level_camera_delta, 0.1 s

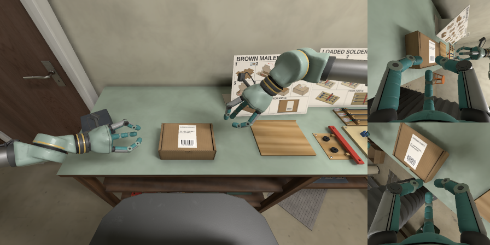R 175 416 382, -50 87 0, 87 50 1, 28, tips 0 -22 146, 19 11 146, -19 11 146. L -173 453 340, 76 41 51, 22 -89 39, 31, tips 0 24 147, 20 -12 146, -20 -12 146. Base. Head 0 49. Camera 1461, 0 75 66, 100 0 0

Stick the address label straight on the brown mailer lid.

R515493501500500500501t500500500i500501500m500500500 L489496504501502500501t500500500i501500500m500500500 B500500500
